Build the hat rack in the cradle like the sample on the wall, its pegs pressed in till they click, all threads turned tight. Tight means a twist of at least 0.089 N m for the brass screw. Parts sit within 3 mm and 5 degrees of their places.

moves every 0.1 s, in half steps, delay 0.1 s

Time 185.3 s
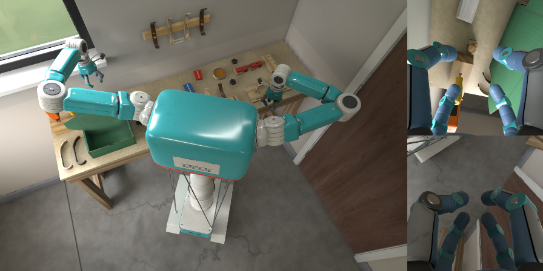C561 R586778450500600500600500510025t500482623i519500623m500519623r482500624e646728410 L362766473501600499600499492056t500534623i535500623m500465623r466500623e363704401

L382514456501472503500
L383512452501472503500
L388512448499472502500e496508498
L389514444500472500500
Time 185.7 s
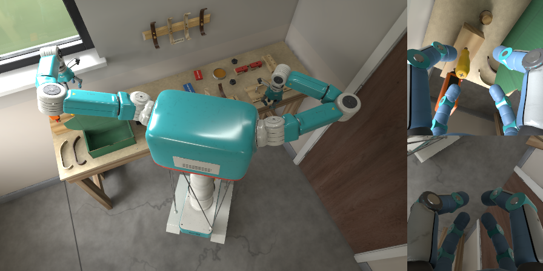C561 R586778450500600500600500510025t500482623i519500623m500519623r482500624e646728410 L336769464501600499599500514056t500534623i535500623m500465623r466500623e364703398

L392514443500474500500
L397512445499476502500
L418508457499480502500
L441506471499486502500
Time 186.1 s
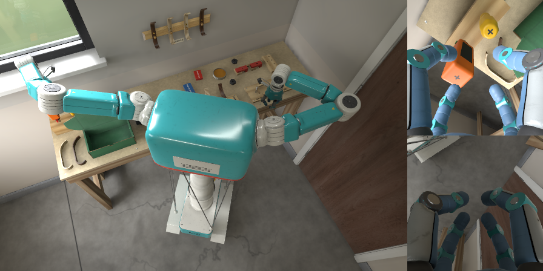C561 R586778450500600500600500510025t500482623i519500623m500519623r482500624e646728410 L313773452501600499594499533056t500534623i535500623m500465623r466500623e362706401

L470502484
L492498494
R501498498
hold
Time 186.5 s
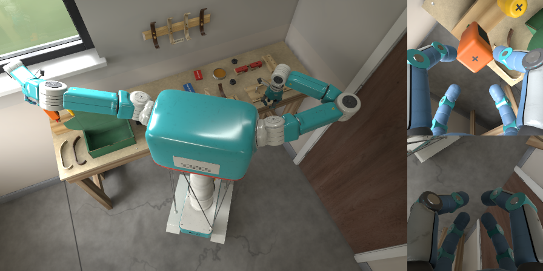C561 R586778450500600500600500510025t500482623i519500623m500519623r482500624e646728410 L305774448500600499592500539056t500534623i535500623m500465623r466500623e361707405

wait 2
L500498500
L502498501
hold
L500498500
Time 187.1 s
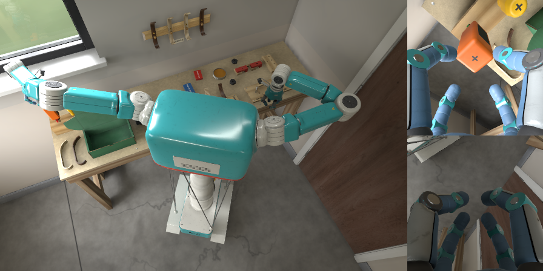C561 R586778450500600500600500510025t500482623i519500623m500519623r482500624e646728410 L305774448500600499592500539056t500534623i535500623m500465623r466500623e361707405

hold
hold
L498526499
L497556497502498501500
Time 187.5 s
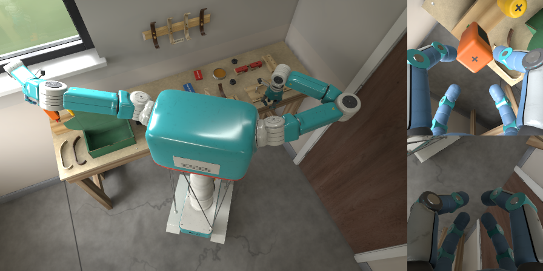C561 R586778450501600500600500510025t500482623i519500623m500519623r482500624e646728410 L305774448500600499592500539056t500534623i535500623m500465623r466500623e361707405

L499568497
L499568497500500500500
L500562500
L500554500
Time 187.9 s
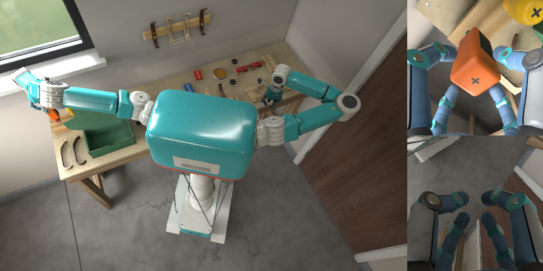C561 R586778450500600500600500510025t500482623i519500623m500519623r482500624e646728410 L305788448500600499592500540056t500534623i535500623m500465623r466500623e360709408

L498530499
L499508497
hold
hold
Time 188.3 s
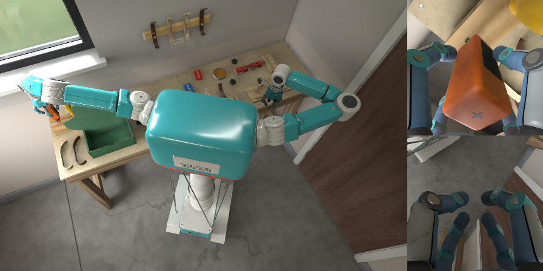C561 R586778450501600500600500510025t500482623i519500623m500519623r482500624e646728410 L305795448500600499592500539056t500534623i535500623m500465623r466500623e360711412

Lt500496500i497500500m500505500r503500500
Lt500488500i489500501m500512500r511500501
Lt500488500m500512500
Lt500495500i493500500m500506500r507500500
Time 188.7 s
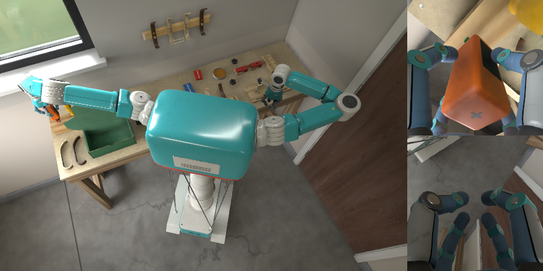C561 R586778450501600500600499510025t500482623i519500623m500519623r482500624e646728410 L305795448500600499592500539047t500530623i531500623m500470623r469500623e360711412

Lt500502500i494500500m500501500r505500500
Lt500485493i479500490m500523489r521500490
Lt500471484i463500476m500539475r537500476
Lt500465477i456500463m500545463r544500463
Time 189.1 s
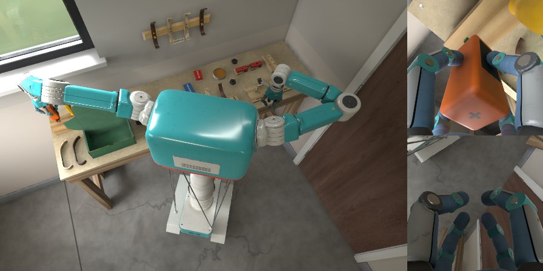C561 R586778450501600500600500510025t500482623i519500623m500519623r482500624e646728410 L305795448500600499592500539038t500525623i525500624m500474624r475500624e360711412

hold
L500496500i457500465r543500465
L500492500t500467477i457500464m500545463r544500464
L500466500t500466476i456500463m500545462r544500463
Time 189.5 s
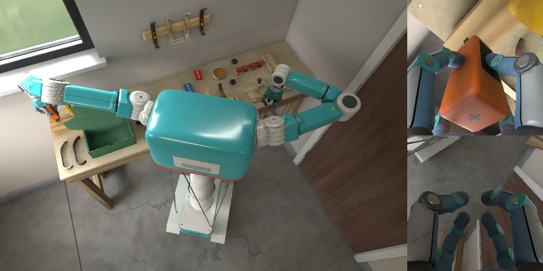C561 R586778450501600500600499510025t500482623i519500623m500519623r482500624e646728410 L305796448500600499592500539035t500524622i524500623m500475623r476500623e360711412

L501436498
L501412498i455500461m500546460r545500461
L501400498
L500396500
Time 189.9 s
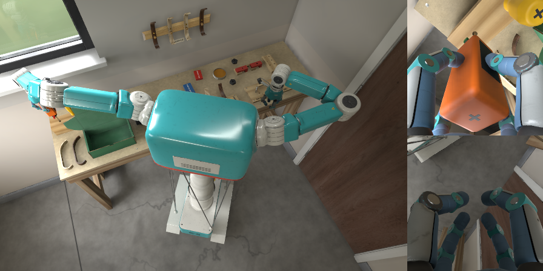C561 R586778450501600500600499510025t500482623i519500623m500519623r482500624e646728410 L305784448500600499592500539035t500523622i524500623m500475623r476500623e361708407

L500398500
L500400500
L500400500
L504400502
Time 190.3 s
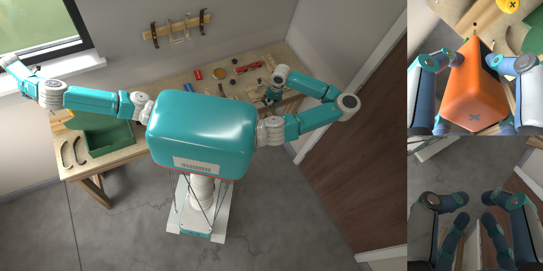C561 R586778450501600500600499510025t500482623i519500623m500519623r482500624e646728410 L305762448500600499592500540035t500523622i524500623m500475623r476500623e362704404

L513404506
L541420521
L572442535
L598466546e511486466
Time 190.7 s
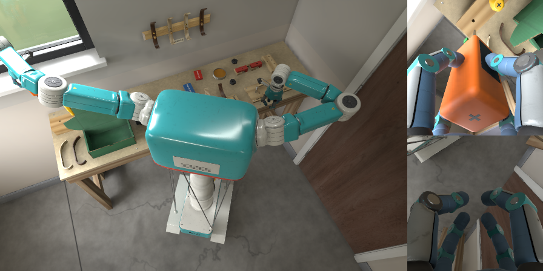C561 R586778450501600500600499510025t500482623i519500623m500519623r482500624e646728410 L308743450500600499592500540035t500523622i524500623m500475623r476500623e364701405

L610484553e509492469
L613494555e506494481
L614496553
L617498552
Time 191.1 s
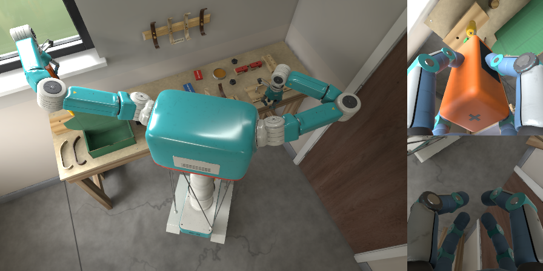C561 R586778450501600500600499510025t500482623i519500623m500519623r482500624e646728410 L331739461499600499592501539035t500523622i524500623m500475623r476500623e366698399

L618502549
L618506544
L619510542
L620512541
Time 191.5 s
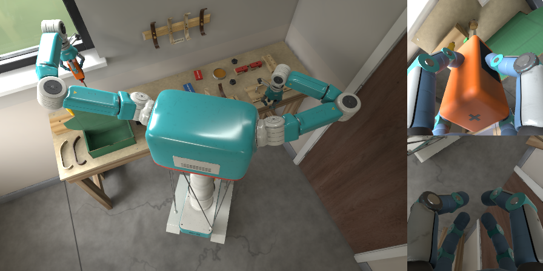C561 R586778450501600500600499510025t500482623i519500623m500519623r482500624e646728410 L357740472499600499592501539035t500523622i524500623m500475623r476500623e366697400

L619514538e488516547
L621516534
L620518530
L619520523
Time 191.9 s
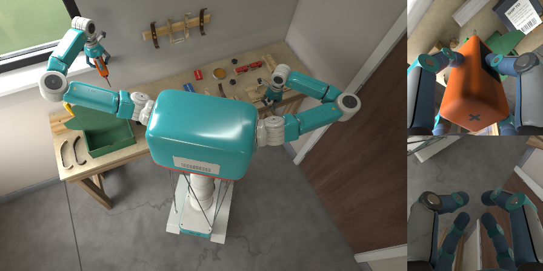C561 R586778450501600500600499510025t500482623i519500623m500519623r482500624e646728410 L383744480500600499592501539035t500523622i524500623m500475623r476500623e364700411

L618520516
L616522510
L616522506
L615522503e519532599
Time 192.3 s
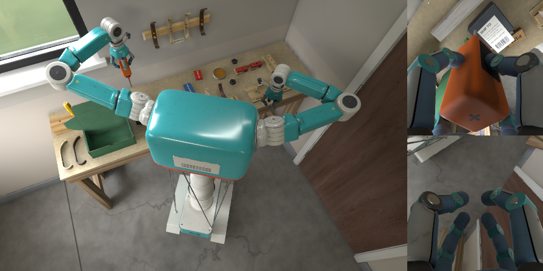C561 R586778450501600500600499510025t500482623i519500623m500519623r482500624e646728410 L412751484500600499592500539035t500523622i524500623m500475623r476500623e364708434

L614524501
L613526493
L611526488
L603526480
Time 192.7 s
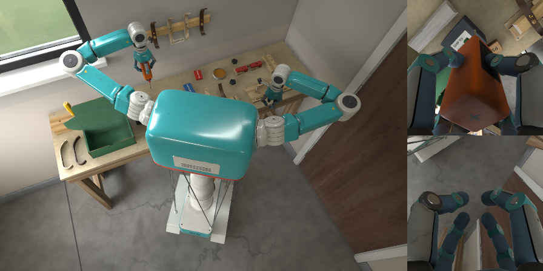C561 R586778450501600500600499510025t500482623i519500623m500519623r482500624e646728410 L434756484500600499592500539035t500523622i524500623m500475623r476500623e370713451

L595526474
L590526466
L587526462
L584528459
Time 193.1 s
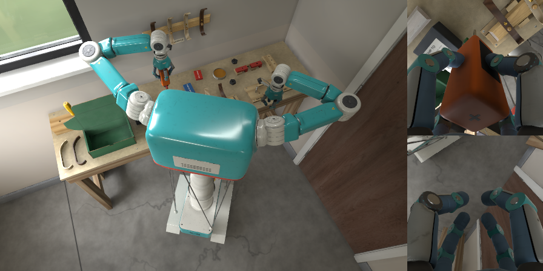C561 R586778450501600500600499510025t500482623i519500623m500519623r482500624e646728410 L458763477500600499592500539035t500523622i524500623m500475623r476500623e388720473

L579534461e579514553
L560544468e563524539
L538550478503500499500e543534526
L519552487e522538514
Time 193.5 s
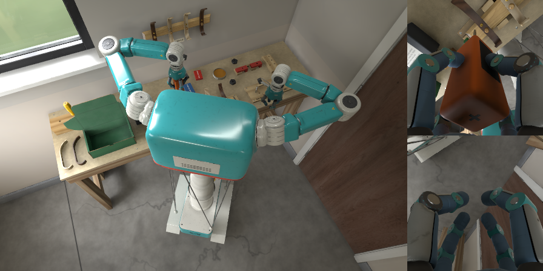C561 R586778450500600500600500510025t500482623i519500623m500519623r482500624e646728410 L473773470500600499592500539035t500523622i524500623m500475623r476500623e402726483

L505548494500500500500e506528505
L502528496e499518502
L501506498
hold
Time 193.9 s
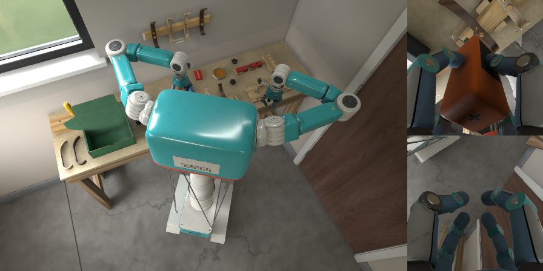C561 R586778450500600500600500510025t500482623i519500623m500519623r482500624e646728410 L475782469500600500592500539035t500523622i524500623m500475623r476500623e404730483

hold
hold
hold
L499494497
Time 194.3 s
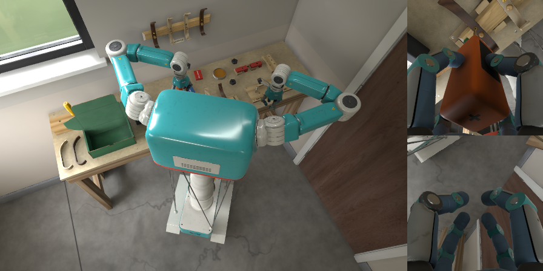C561 R586778450501600500600500510025t500482623i519500623m500519623r482500624e646728410 L475782469500600500592500539035t500523622i524500623m500475623r476500623e404730483

hold
L499494497
hold
hold
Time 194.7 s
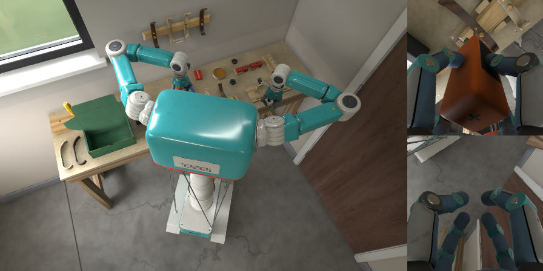C561 R586778450500600500600500510025t500482623i519500623m500519623r482500624e646728410 L475781469500600500592500539035t500523622i524500623m500475623r476500623e404730483

L501512498497500501500
L501526498
L501524498497500501500
L501514498
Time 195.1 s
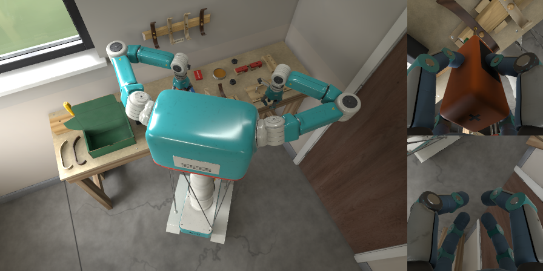C561 R586778450500600500600500510025t500482623i519500623m500519623r482500624e646728410 L475785469500600499592501539035t500523622i524500623m500475623r476500623e404732483

L501508498
L499508497
L499508497
L499510497t500465475i455500460m500546459r545500460
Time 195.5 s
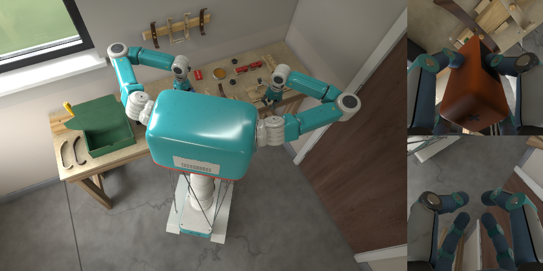C561 R586778450500600500600500510025t500482623i519500623m500519623r482500624e646727410 L475788469500600498592501539035t500523622i524500623m500475623r476500622e404734483

Li454500459m500547458
L496512498r546500459
hold
Lt500464474
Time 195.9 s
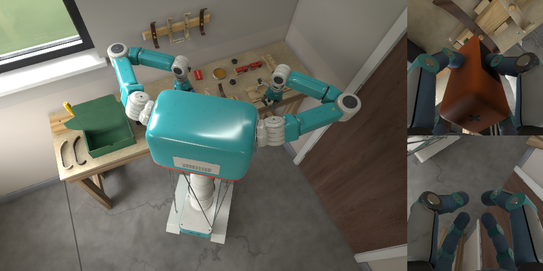C561 R586778450500600500600500510025t500482623i519500623m500519623r482500624e646728410 L475788469500600498592501539035t500523622i524500622m500475622r476500622e404735483

hold
L499512497
hold
hold
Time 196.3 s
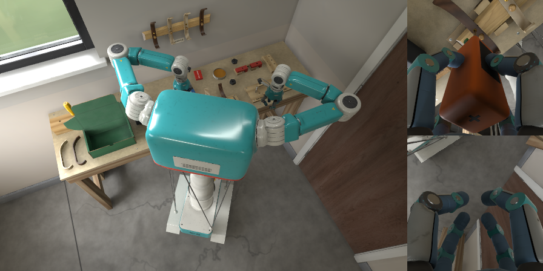C561 R586778450500600500600500510025t500482623i519500623m500519623r482500624e646728410 L475788469500600498592501539035t500523622i524500622m500475622r476500622e404735483

L496510498
hold
hold
hold
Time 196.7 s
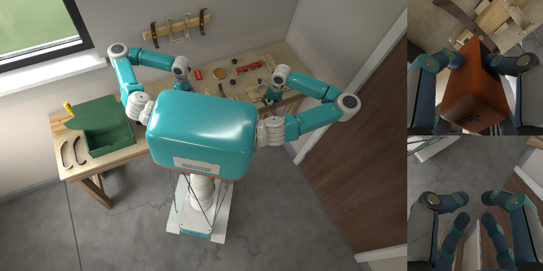C561 R586778450500600500600500510025t500482623i519500623m500519623r482500624e646728410 L475789469500600498592501539035t500523622i524500622m500475622r476500622e404735483

hold
hold
hold
L497508497
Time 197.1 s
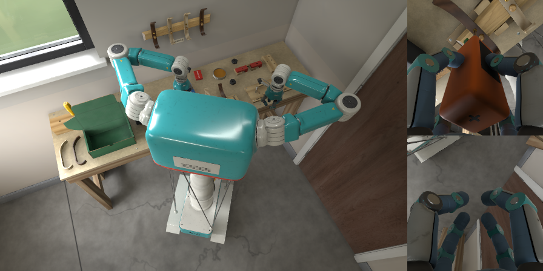C561 R586778450500600500600500510025t500482623i519500623m500519623r482500624e646728410 L475789469500600498592501539035t500523622i524500622m500475622r476500622e404735483

hold
L499508497
L498510499
hold
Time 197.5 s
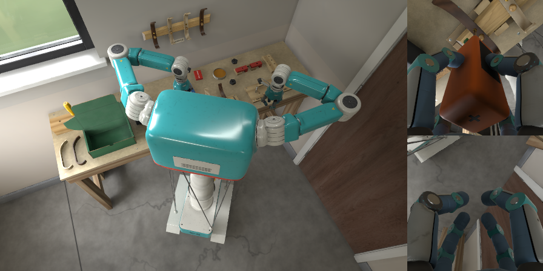C561 R586778450500600500600500510025t500482623i519500623m500519623r482500624e646728410 L475789469500600498592501539035t500523622i524500622m500475622r476500622e404735483

hold
L497510497
hold
hold
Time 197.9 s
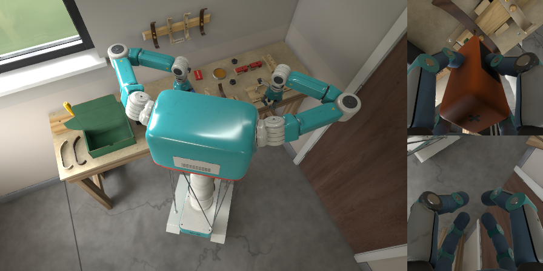C561 R586778450500600500600500510025t500482623i519500623m500519623r482500624e646728410 L475790469500600498592501539035t500523622i524500622m500475622r476500622e404736483

L498510499
hold
L497510497
L497510497
